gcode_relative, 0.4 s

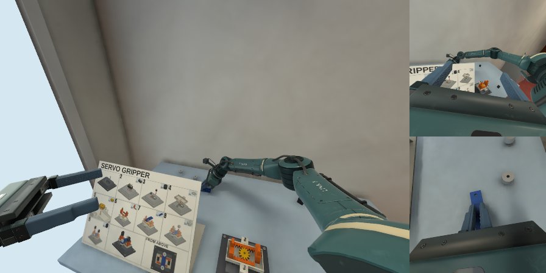R 627 -308 821, 40 46 -79, 76 -65 0, 11. L 400 49 1164, 9 -99 -7, -99 -9 12, 110. Base. Camera 111 -44 1360, 81 -44 -39, -48 -88 0

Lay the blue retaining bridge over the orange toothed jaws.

T1 G91 G1 X-0.2 Y0.0 Z24.0 A0.0 B0.0 C0.0 S0.0
